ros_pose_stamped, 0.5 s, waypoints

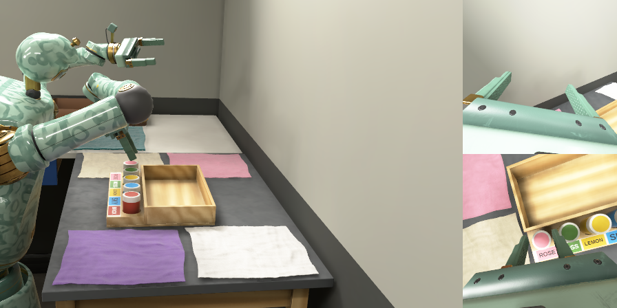R 441 60 104, 44 -3 -90, -7 -100 -1, 48. L 518 302 372, 93 -35 12, -27 -86 -43, 110. Base. Camera 417 -1481 585, 19 94 -29, 98 -18 6
right_pose: {position: {x: 0.4415, y: 0.0600, z: 0.1042}, orientation: {x: 0.973, y: -0.035, z: 0.227, w: 0.006}}
right_gripper: {position: 0.0478}
left_pose: {position: {x: 0.5181, y: 0.3019, z: 0.3724}, orientation: {x: -0.611, y: 0.261, z: -0.747, w: 0.031}}
left_gripper: {position: 0.1100}
base: {forward: 0.0000, left: 0.0000, turn_left: 0.000}

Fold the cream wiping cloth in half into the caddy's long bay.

right_pose: {position: {x: 0.4408, y: 0.0596, z: 0.1039}, orientation: {x: 0.973, y: -0.040, z: 0.229, w: 0.010}}
left_pose: {position: {x: 0.4788, y: 0.2423, z: 0.3580}, orientation: {x: -0.410, y: 0.466, z: -0.784, w: -0.014}}
